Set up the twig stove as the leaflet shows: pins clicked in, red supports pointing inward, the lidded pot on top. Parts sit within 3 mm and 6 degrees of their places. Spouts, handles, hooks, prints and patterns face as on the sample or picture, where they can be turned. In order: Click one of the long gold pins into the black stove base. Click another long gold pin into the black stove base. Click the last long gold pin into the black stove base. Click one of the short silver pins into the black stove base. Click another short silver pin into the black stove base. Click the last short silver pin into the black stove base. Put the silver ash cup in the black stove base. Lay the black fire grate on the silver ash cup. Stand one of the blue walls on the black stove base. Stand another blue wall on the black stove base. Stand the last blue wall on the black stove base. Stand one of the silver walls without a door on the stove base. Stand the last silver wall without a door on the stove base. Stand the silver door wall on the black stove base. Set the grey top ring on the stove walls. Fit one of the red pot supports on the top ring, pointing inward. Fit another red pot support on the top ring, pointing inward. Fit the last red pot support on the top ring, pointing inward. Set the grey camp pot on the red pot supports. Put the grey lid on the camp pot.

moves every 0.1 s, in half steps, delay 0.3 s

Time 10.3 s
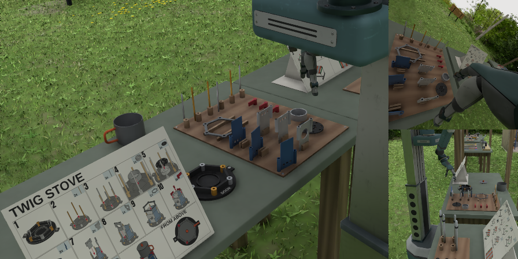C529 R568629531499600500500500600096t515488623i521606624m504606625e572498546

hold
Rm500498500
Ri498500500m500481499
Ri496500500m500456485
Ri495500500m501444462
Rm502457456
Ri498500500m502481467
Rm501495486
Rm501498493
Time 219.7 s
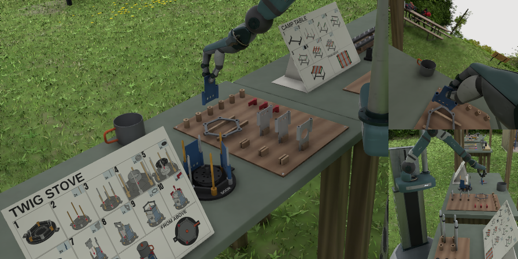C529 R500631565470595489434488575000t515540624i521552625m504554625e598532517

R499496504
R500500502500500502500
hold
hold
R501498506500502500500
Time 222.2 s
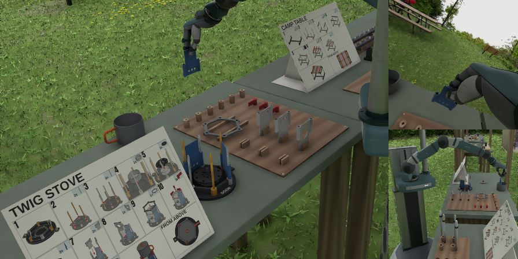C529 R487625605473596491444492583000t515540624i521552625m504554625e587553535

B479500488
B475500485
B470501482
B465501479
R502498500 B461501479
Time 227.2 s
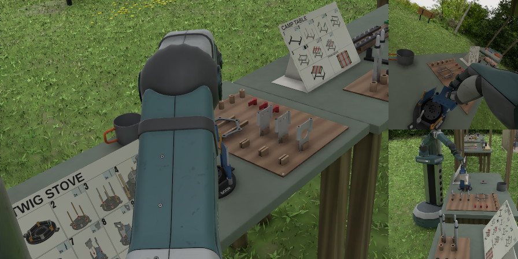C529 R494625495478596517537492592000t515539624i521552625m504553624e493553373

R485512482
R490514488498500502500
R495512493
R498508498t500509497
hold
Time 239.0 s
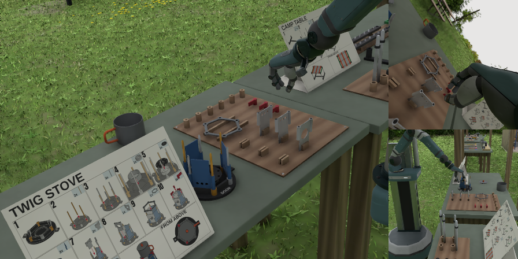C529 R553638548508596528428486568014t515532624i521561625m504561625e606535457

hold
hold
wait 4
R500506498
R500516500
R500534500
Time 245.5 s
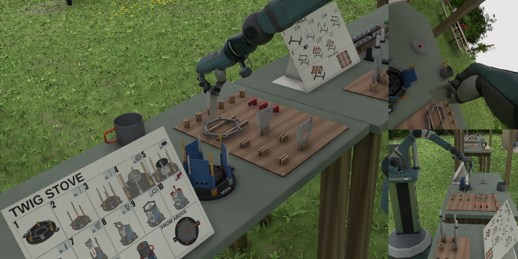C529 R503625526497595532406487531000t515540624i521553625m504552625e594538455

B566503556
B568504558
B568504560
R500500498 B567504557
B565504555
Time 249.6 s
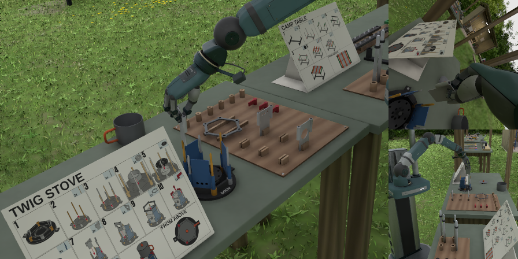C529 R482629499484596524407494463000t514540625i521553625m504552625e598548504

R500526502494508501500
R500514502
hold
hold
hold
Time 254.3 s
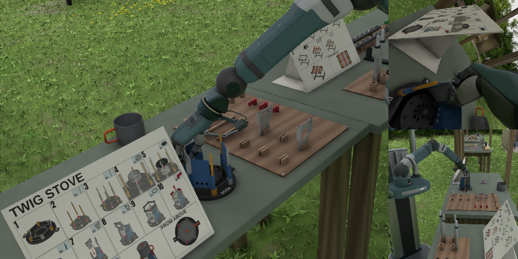C529 R482659499486596525408497462011t514534625i521561625m504559625e589562504

R500484500
R502468500
R502452500
R503432504498502500500
R508424511498504500500
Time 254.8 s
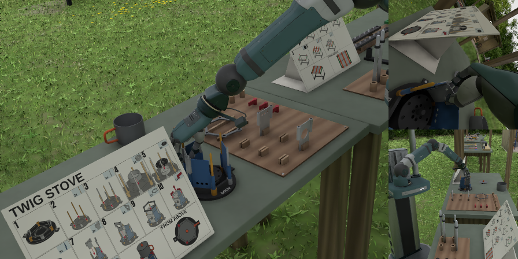C529 R482657499486596525408497462014t515532625i521561625m504561625e590561504

R528438529492514501500
R548462550486524503500
R556480561484528503500
R559492564484530501500
R559500564482530501500
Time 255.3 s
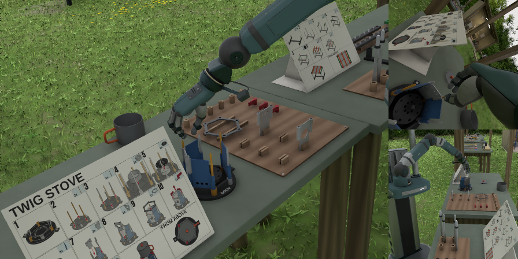C529 R486640503487597522405494469014t515532625i521561625m504561625e596550505

R559504566482532503500
R559504566484530503500
R557504565484530503500
R556504563485530505500
R556504563485530505500
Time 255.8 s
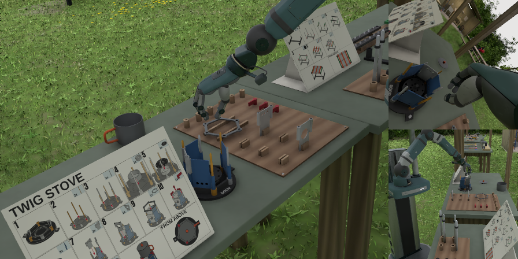C529 R502639520488599509401488499014t515532625i521561625m504561625e607538512

R556504563485530505500
R556504563485532505500
R556504563485532505500
R556504561485530507500
R556504561485530507500
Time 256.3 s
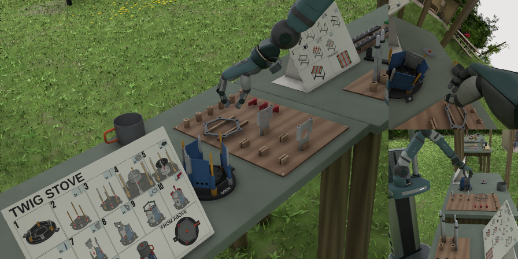C529 R517640536484599498405486529014t515532625i521561625m504561625e615532518

R556504561485530507500
R556504559487530506500
R553504555487528506500
R543504547489524506500
R533502537493518505500
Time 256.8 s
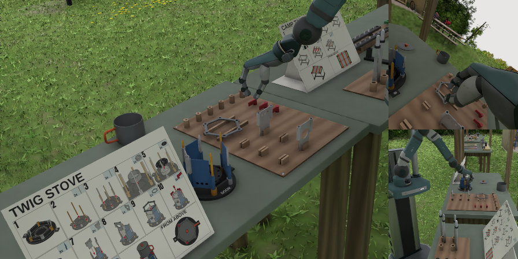C529 R532641551476596489419486557014t515532625i521561625m504561625e622528523

R520502523496512503500
R512502512498506500500
hold
hold
R500500502500500500500
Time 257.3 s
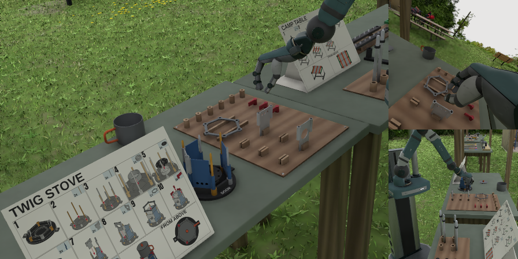C529 R541642560469594486431488571014t515532625i521561625m504561625e626526526

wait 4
R500506500
R500516500
R500534500
R500550500
R500562500
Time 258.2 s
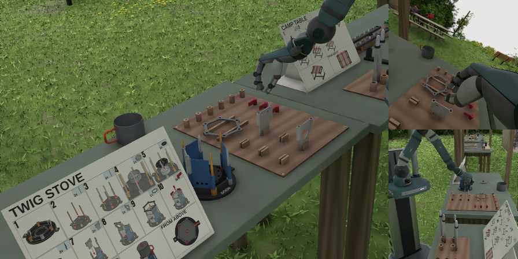C529 R541643561469594486432488572014t515532625i521561625m504561625e626527527

R502568500
R502558500
R500542502
R500524502
R500512500
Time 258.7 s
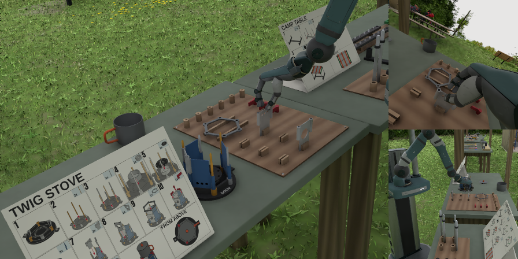C529 R541658561469594486431488572014t515532625i521561625m504561625e617534531

hold
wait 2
Rt500506500i500497501m500495500
hold
Rt500506500i500496500m500495500
Rt500506500i500493500m500495500
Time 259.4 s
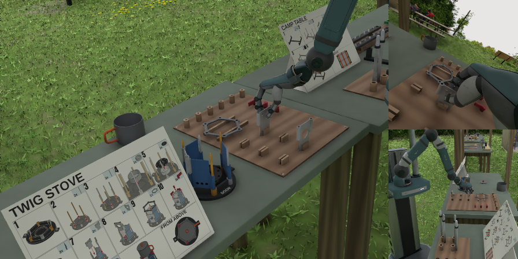C529 R541663561469594486431488572014t515532625i521561625m504561625e613538533

Rt500505500m500495500
Rt500504500i500494500m500495500
R502498500t500504498i499498498m500499499
R502492500t501509496i499496497m501499498
R500478500t501513495i499494497m501498498
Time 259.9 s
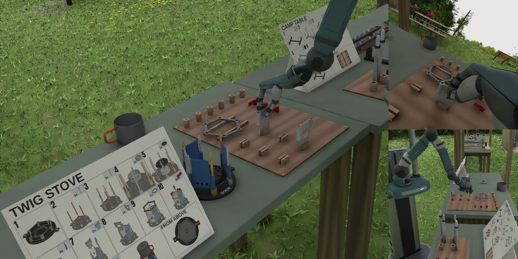C529 R541663561469594486431488572000t515540625i521555626m504554626e613538533

R500462500t501511496
R491446504
R471434507m500496498
R449430511500498500500
R433434514500496500500
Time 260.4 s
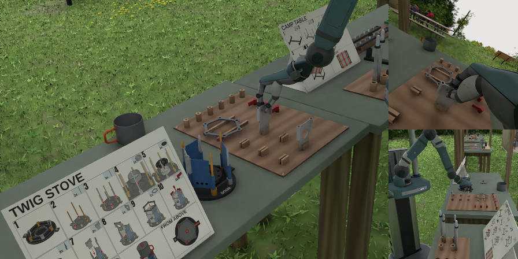C529 R541658561469594486432488572000t515542624i521554626m504554625e616535532

R424438516500496500500
R418442517500496500500
R416446517
R418448517500498502500
R426452516500498502500
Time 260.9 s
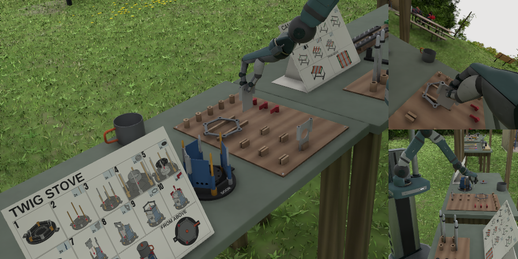C529 R527641564469594486430488570000t515542624i521554626m504554625e620531529

R437460514500498500500
R455470510500498500500
R473482507
R488492502
R498498500500500502500
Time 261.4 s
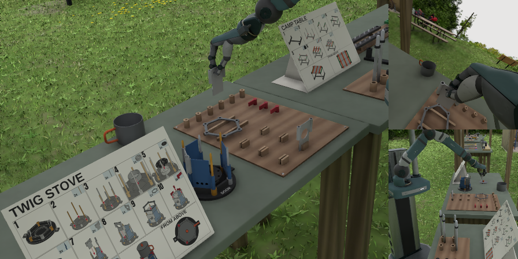C529 R506628568470594484428488569000t515542624i521554626m504554625e614536530

hold
hold
B500500496
B500500485
B500500469
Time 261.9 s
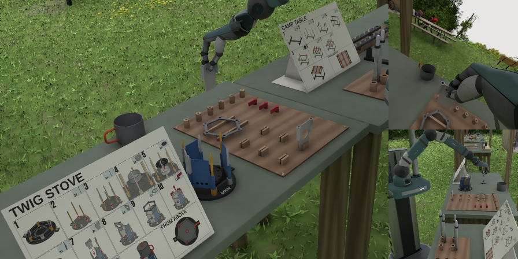C529 R502625569469594485428488568000t515542624i521554626m504554625e612538530

R503500504 B500500454
B500500442
B501500435
B501500431
R502500502 B501500432
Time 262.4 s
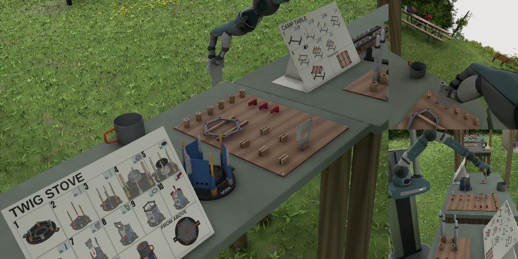C529 R509625583468594487434488574000t515542624i521554626m504554625e615537534

B501500437
R500498500 B501500446
B501500458
R500500498 B501500474
B501500489
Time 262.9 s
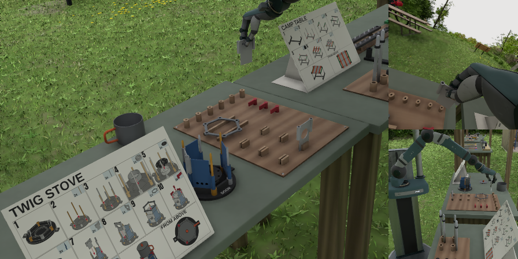C529 R537625619466594496454488588000t515542624i521554626m504554625e628537545

R498498498 B498500497
B494500498
R500500498 B488500498
B482500497
B477500496
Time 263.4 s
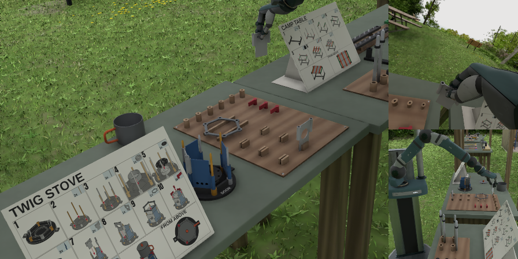C529 R548625630466594499463488592000t515542624i521554626m504554625e632537548

B472500496
B468500494
B463500492
B458500490
B454500488
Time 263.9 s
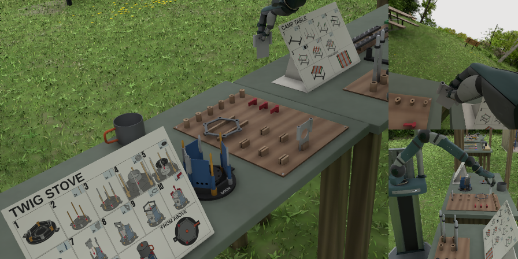C529 R549625625466594500466488593000t515542624i521554626m504554625e630538540

B451500486
B447500483
B443500480
R502498500 B439500478
B437500476
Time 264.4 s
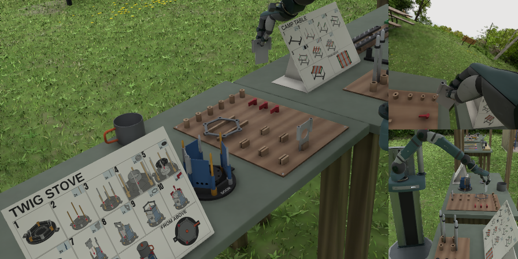C529 R546625611466594502472488595000t515542624i521554626m504554625e621538522

B434500474
B432500472
B430501470
B429501468
B428501468
